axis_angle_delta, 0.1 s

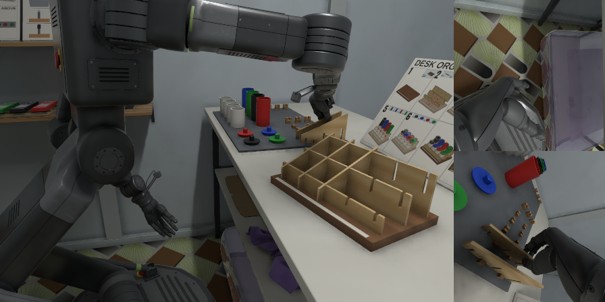R 668 -102 830, 49 -11 -86, 31 95 6, 3, tips 15 35 125, 24 53 125, 7 53 125, -10 40 66, -21 39 60. L 219 193 409, 46 -74 -48, -18 -61 77, 96, tips 15 12 123, 21 -106 124, 4 -106 125, -13 -107 122, -28 -104 102. Base. Camera -132 -796 1091, 48 81 -34, 86 -51 -1

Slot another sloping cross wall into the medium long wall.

right position: 0.0 0.0 0.0; rotation: -0.85 0.52 -0.05 0.1; gripper: 0.0; thumb: 0.1 1.7 -0.6; index: -0.2 -0.7 -0.2; middle: -0.1 -0.3 -0.3; ring: 0.0 0.0 -0.3; little: 0.0 0.0 -0.2
left position: 0.0 0.0 0.0; thumb: 0.0 0.0 0.0; index: 0.0 0.0 0.0; middle: 0.0 0.0 0.0
base: 0.0 0.0 0.0
